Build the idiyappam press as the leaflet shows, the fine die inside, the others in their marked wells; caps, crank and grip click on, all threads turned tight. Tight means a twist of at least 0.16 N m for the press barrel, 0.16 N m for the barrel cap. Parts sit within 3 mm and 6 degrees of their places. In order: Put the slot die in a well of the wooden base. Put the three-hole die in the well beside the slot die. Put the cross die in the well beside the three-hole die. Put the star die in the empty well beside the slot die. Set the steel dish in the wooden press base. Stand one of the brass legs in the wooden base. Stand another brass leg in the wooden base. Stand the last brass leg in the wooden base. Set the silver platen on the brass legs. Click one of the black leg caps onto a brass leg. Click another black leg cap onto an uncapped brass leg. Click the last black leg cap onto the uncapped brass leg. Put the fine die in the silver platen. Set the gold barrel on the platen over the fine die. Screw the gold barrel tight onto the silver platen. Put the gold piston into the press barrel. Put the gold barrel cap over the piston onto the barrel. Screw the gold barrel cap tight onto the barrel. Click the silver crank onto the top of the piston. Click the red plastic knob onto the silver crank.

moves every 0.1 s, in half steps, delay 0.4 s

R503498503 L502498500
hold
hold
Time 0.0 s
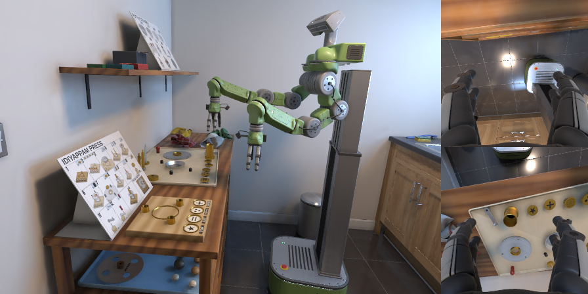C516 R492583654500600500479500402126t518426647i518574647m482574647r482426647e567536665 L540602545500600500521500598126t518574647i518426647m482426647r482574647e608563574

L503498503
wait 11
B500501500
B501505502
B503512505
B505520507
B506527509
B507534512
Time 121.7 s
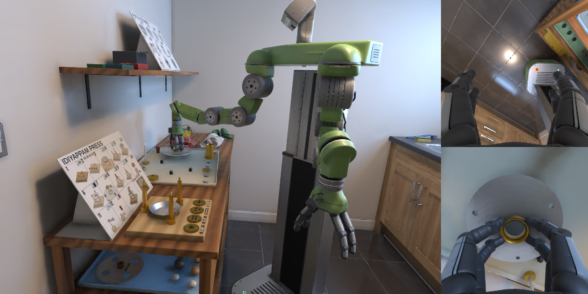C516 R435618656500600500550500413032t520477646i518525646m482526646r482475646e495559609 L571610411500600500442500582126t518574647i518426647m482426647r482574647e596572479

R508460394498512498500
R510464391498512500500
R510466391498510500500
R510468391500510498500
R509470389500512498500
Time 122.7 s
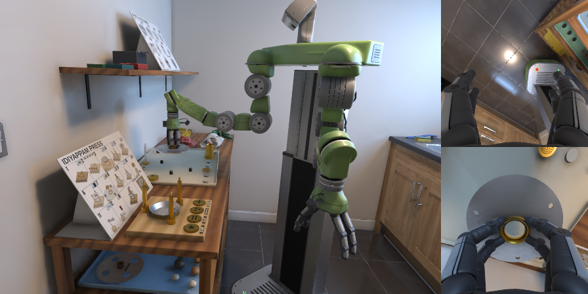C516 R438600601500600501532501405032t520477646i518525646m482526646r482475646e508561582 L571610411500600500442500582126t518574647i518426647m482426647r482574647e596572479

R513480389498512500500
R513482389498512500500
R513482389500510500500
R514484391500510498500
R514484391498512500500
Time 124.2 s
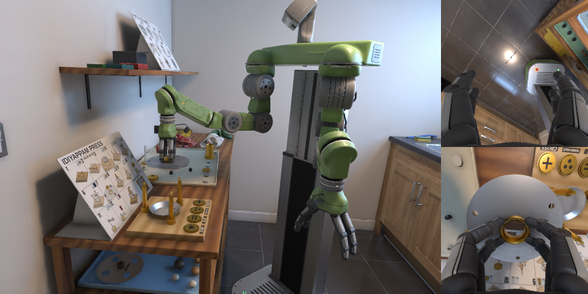C516 R447591514500600501501501400032t519477646i518525646m482526646r482475646e509556552 L571610411500600500442500582126t518574647i518426647m482426647r482574647e596572479

R515498401496510501500i501455474m501455475r501544475e485480442
R513500413496508501500i501455474m501455475r501544475e486488448
R508500436498506502500i501455474m501455475r501544475
R506498461498504502500i501455474m501455475r501544475
R504496485i501455474m501455475r501544475
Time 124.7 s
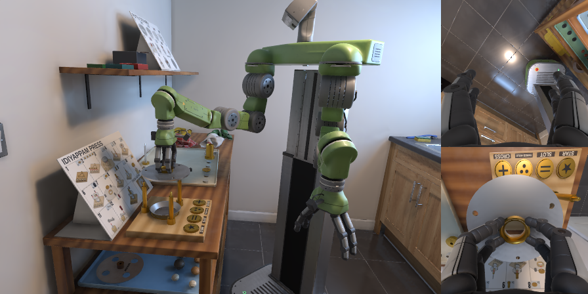C516 R451591486500600501491501400032t519477646i518525646m482526646r482475646e505550537 L572610410500600500442500582126t518574647i518426647m482426647r482574647e596572479

R500496500i501455474m501455475r501544475
R499496504498500500500i501455474m502455475r502544475
Ri502455474m502455475r502544475
Ri502455474m502455475r502544475
Ri502455474m502455475r502544475
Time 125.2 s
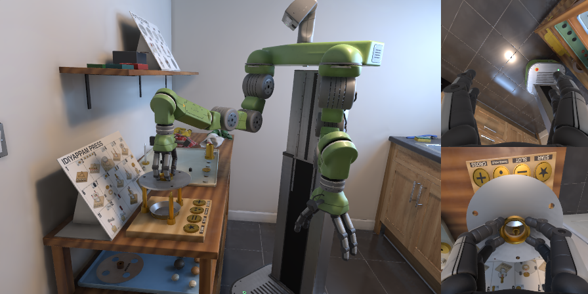C516 R452592473500600501487501401032t519477646i518525646m482526646r482475646e503549528 L572610410500600500442500582126t518574647i518426647m482426647r482574647e596572479

Ri502455474m502455475r502544475
Ri502455474m502455475r502544475
R503494504i502455474m502455475r502544475
Ri502455474m502455475r502544475
R501498504500502500500i502455474m502455475r502544475
R501504504i502455475m502455475r502544476
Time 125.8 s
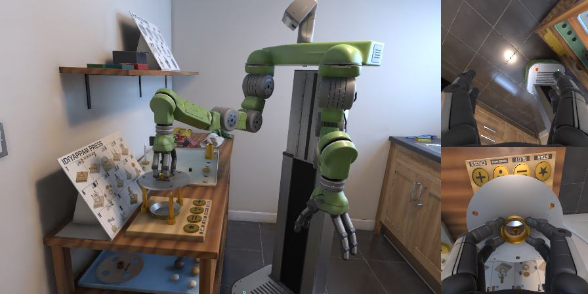C516 R452592473500600500487500401032t519477646i518525646m482526646r482475646e503549528 L572610410500600500442500582126t518574647i518426647m482426647r482574647e596572479

R501508504500502500500i502455475m502455475r502544476
R500512502i502455474m502455474r502544475
R502516502i502455474m502455475r502544475
R503518504i502455474m502455475r502544475
R503518504i502455474m502455475r502544475
R500516502i502455474m502455475r502544475
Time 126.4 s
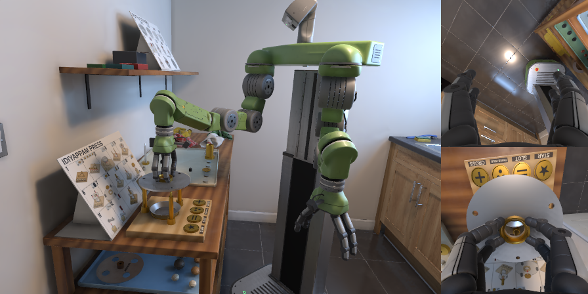C516 R452594473500600500486500401032t519477646i518525646m482526646r482475646e503550528 L572610410500600500442500582126t518574647i518426647m482426647r482574647e596572479

R500510502i502455474m502455475r502544475
Ri502455474m502455475r502544475
Ri502455474m502455475r502544475
Ri502455475m502455475r502544476
Ri502455475m502455475r502544476
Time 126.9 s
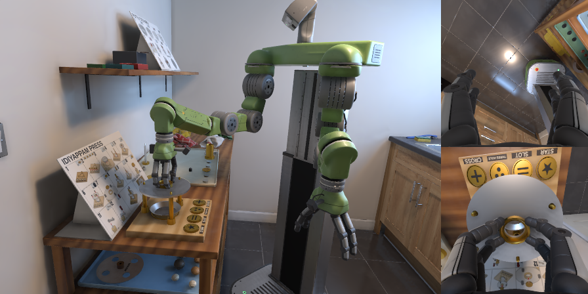C516 R452599473500600500486500401032t519477646i518525646m482526646r482475646e503554528 L572610410500600500442500582126t518574647i518426647m482426647r482574647e596572479

Ri502455475m502455475r502544476
R503496504i502455475m502455475r502544476
R503498506i502455475m502455475r502544476
Ri502455475m502455475r502544476
Ri502455475m502455475r502544476
Ri502455475m502455475r502544476
Rt498531486i502455475m502455475r502544476
R500500502t499518493i501472489m501472489r501527489
R500498502t500502500i500497500m500497500r500503500
